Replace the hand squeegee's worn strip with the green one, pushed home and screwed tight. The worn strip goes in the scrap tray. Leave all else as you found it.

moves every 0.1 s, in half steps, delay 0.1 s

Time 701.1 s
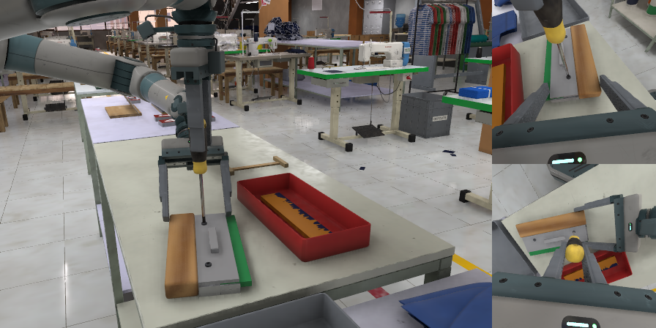C518 R481552439500600500522500598031e464484356 L476588444510564424401500486110e418532562

R500504498500548500500
R498504498500546498500
R498504498500530498500
R498504500
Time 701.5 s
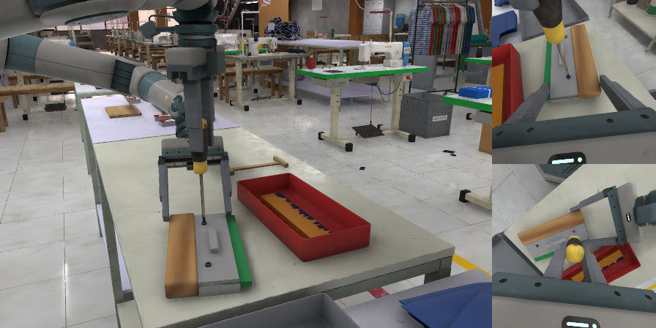C518 R481552439500600500539500592031e464483356 L476588444510564424401500486110e418532562

hold
hold
hold
R498502500500494500500 L498496500500500500517
R498498500500484500500
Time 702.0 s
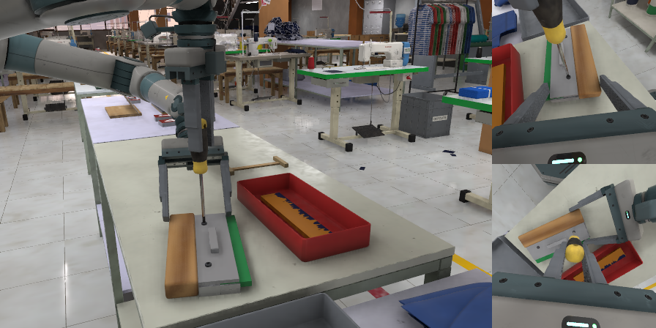C518 R481552439500600500541500591031e464483356 L476588444510564424401500486110e418532562

R498488500500482498500
R498476500 L496492502
R498458502 L484458510
R498448506500492500500 L469424523e493452536
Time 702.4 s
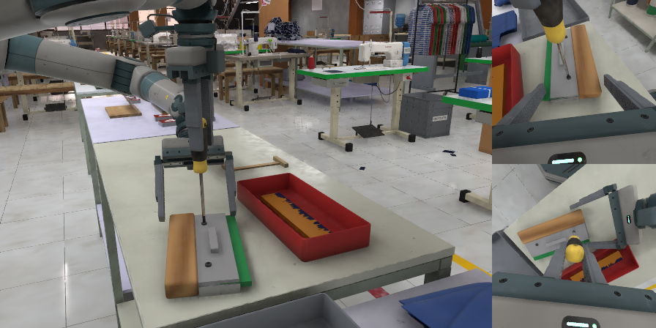C518 R481551439500600500535500594031e464483355 L477588444510564424401500486127e418532562

R507450522498460504500 L437414548e474440569
R517460539496424508500e520486559 L408428571e451446594
R526470555494396512500e529494581 L385446588e427458610
R526478565496382514500e531500593 L375456596e413466613
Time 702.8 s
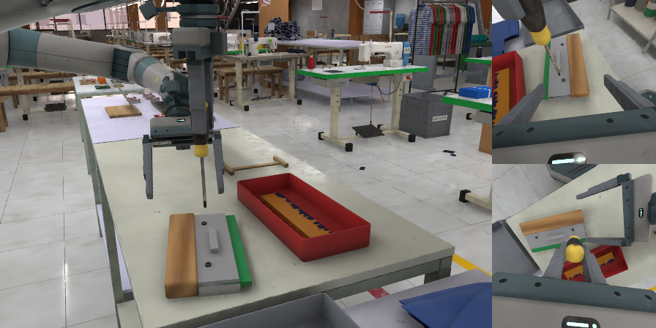C518 R482543441498600499516501599031e465480359 L469576449511565424401500486127e414523572

R522486567499378516500e531510595 L369460598e403470611
R518492567503376518500e527516595 L373464590e399476603
R514498568507376520500e525522595 L406474565e424484572
R510502568509378522500
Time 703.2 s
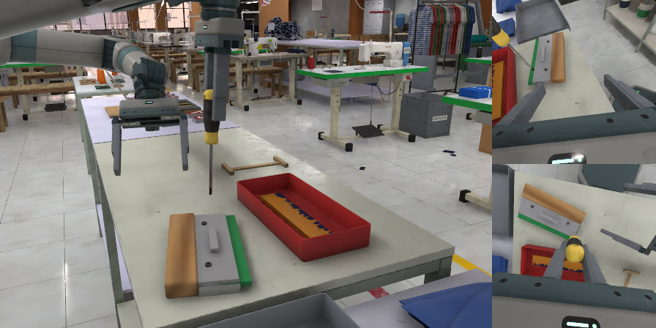C518 R487541452491599494451501587031e470480374 L449569465511564424401501486127e400517590

R508508568511378524500e515514594
R504514568513378524500e511508596
R500516570517378525500e507506594
R494518570519378525500e503504592 L496498500
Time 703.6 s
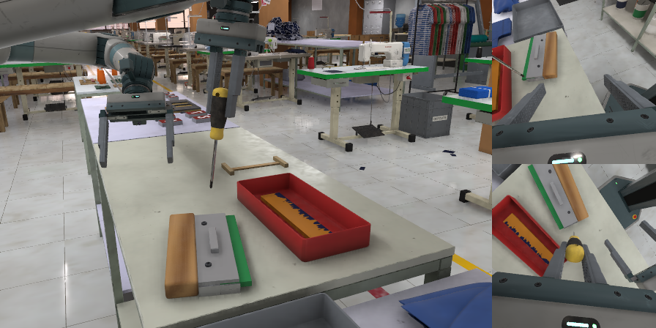C518 R489542463483598490408488537031e472483389 L443568470511564424401500486127e394516595

R490518570523380527500e503514596
R486520570525380529500e497508594
R484520569527382529500e497518596 L498498498
R480520569531382531500e493516596
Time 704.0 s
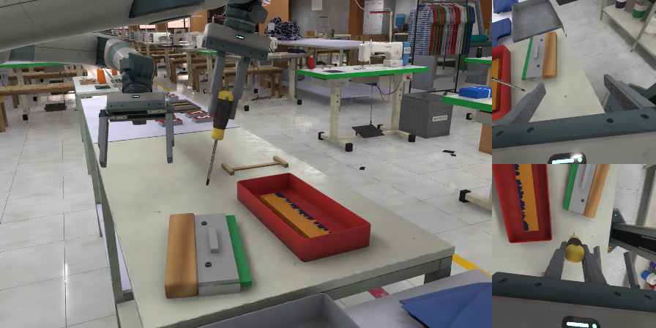C518 R488545475475596487409472469031e473484404 L443568470510564424401500486127e394516595

R476520569533384531500e489518590
R472520569537386533500e487526590
R468520567539386533500e485526593
R464522565541388535500e481528589
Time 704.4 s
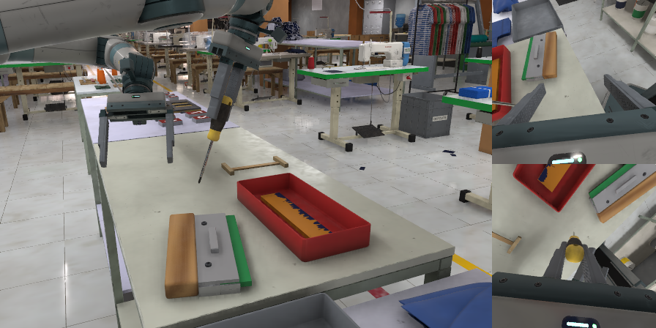C518 R484549486467593485454470417031e472486418 L443568470510564424401500486127e394516595

R460520565545388535500
R460520561545396533500e479530585
R469514543535424525500e482520565
hold
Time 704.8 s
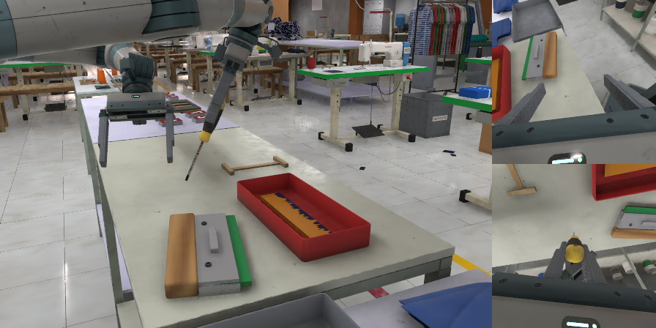C518 R479552496459590484509487401031e469491431 L443568470510564424401500486127e394516595

R492500506
hold
hold
hold
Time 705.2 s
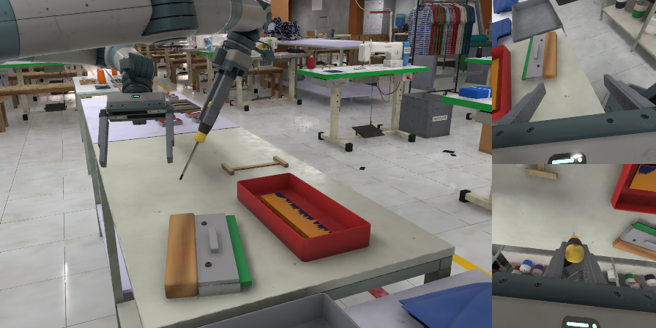C518 R477553500456588484535500406031e467491435 L443568470510564424401500486127e394516595

hold
R498498496
R498498494 L498500496
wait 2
L498498496
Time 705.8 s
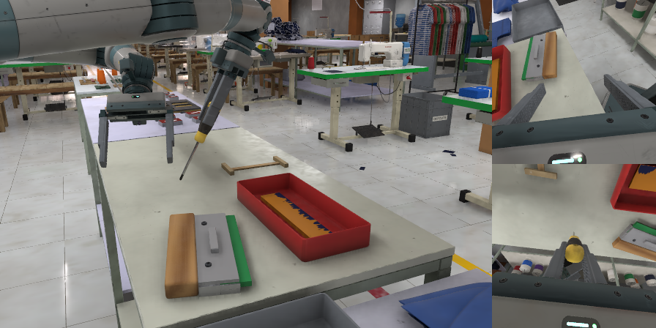C518 R477554500456588484535500406031e468491435 L443568470510564424401500486127e394516595

R498498496500498500500
hold
hold
R498512496
R496526496
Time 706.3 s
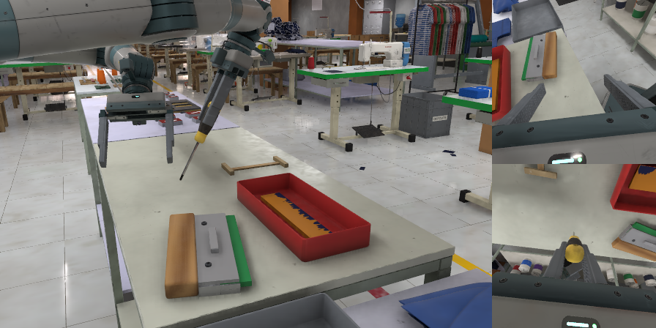C518 R477554500456588483535500406031e468491435 L443568470510564424401500486127e394516595

R496538496
R500542498
R516542503504500494500
R534540511506500488500
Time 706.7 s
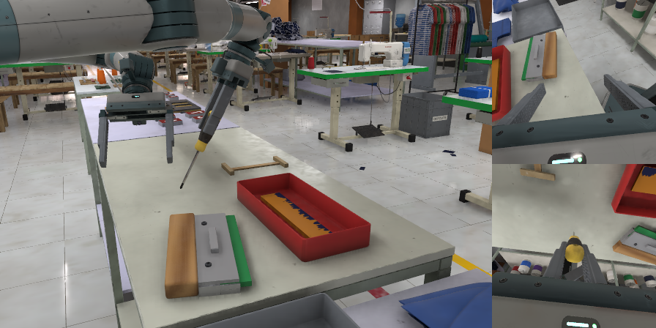C518 R477560500456588483535500406031e468495435 L443568470510564424401500486127e394516594

R549542516507500482500
R557550520507500478500
R559560520509500476500
R557564518509500476500
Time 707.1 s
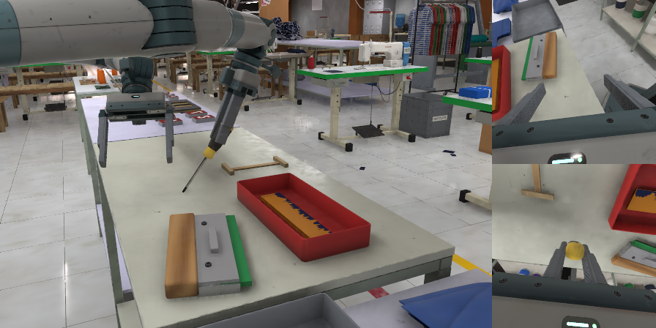C518 R483566502462591486535500406032e467497437 L442568470510564424401500486127e394516594

R553568516509500474500
R548572514509500474500
R542572513509500474500
R536570511509500476500
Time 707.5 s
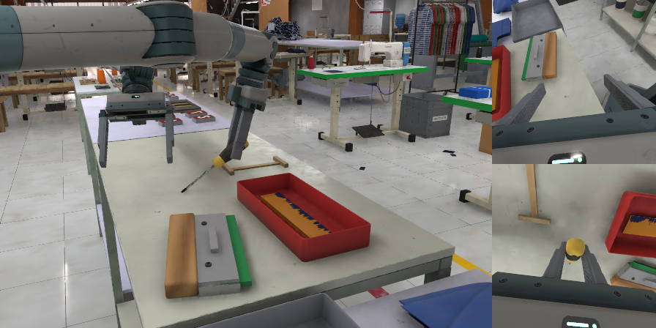C518 R493578506475596490535500406032e466502439 L443568470510564424401500486127e394516594

R528566509509500478500
R522562507509500482500
R516554505507500482500
R512546504505500484500
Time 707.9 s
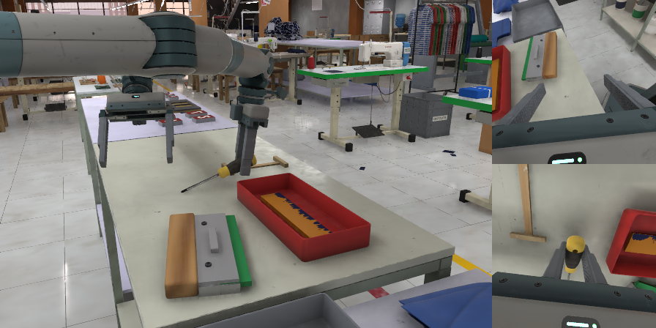C518 R498589508486599495535500406032e467506437 L443568470510564424401500486127e394516594

R506532502
hold
hold
hold
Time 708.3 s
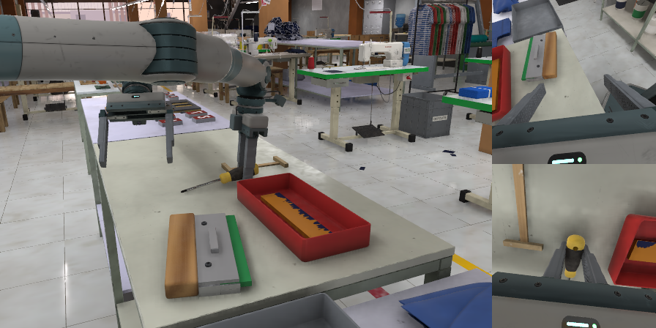C518 R499594508490599496535500406032e467509437 L443568470510564424401500486127e394516594

hold
R500500498502500496519
hold
hold
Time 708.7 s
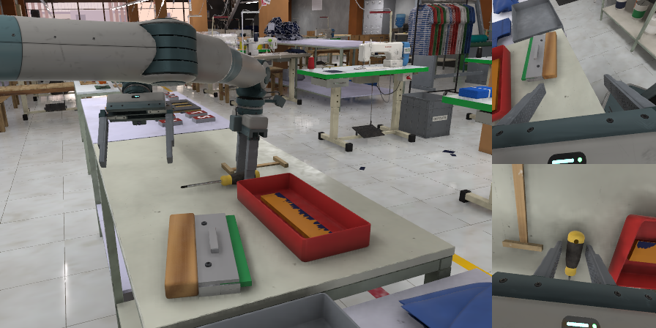C518 R499595508491600496535499406050e467509436 L443568470510564424401500486127e394516594

hold
hold
hold
R498492498
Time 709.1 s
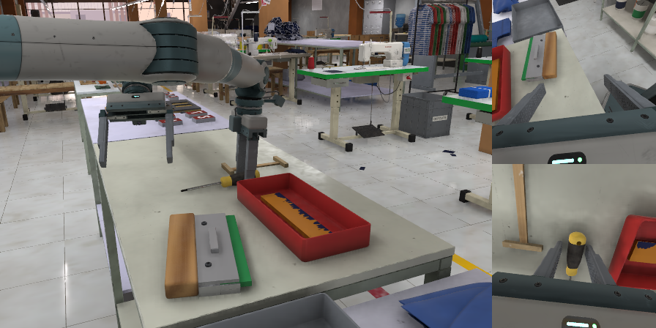C518 R499594508492600497535500406050e468509436 L443568470510564424401500486127e394516594

R498472498e498482502
R498446498
R500424498
R500410498
